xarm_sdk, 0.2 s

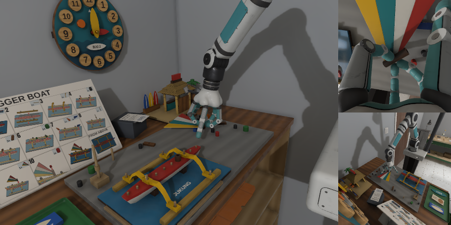R 569 -80 76, 15 12 -98, -72 -67 -19, 13, tips 0 -15 132, 101 -32 140, 7 11 133, -8 12 131, -100 -33 140. Base. Camera 119 589 432, 64 -69 -35, -75 -66 -6
arm.set_servo_cartesian([568.8, -79.9, 76.4, -169.1, -0.6, -47.4])
arm.set_gripper_position(70)
arm.move_thumb(0.0, -15.4, 131.9)
arm.move_index(100.6, -32.4, 139.6)
arm.move_middle(6.6, 11.3, 133.3)
arm.move_ring(-8.3, 12.3, 131.5)
arm.move_little(-99.7, -32.7, 139.9)
base.move(0.0, 0.0, 0.0)

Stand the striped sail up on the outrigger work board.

arm.set_servo_cartesian([597.0, -62.9, 62.5, -166.0, 6.1, -39.7])
arm.set_gripper_position(0)
arm.move_thumb(0.0, -10.4, 128.0)
arm.move_index(99.4, -32.3, 140.7)
arm.move_middle(5.4, 5.4, 129.3)
arm.move_ring(-7.4, 11.2, 130.4)
arm.move_little(-96.8, -31.2, 141.4)
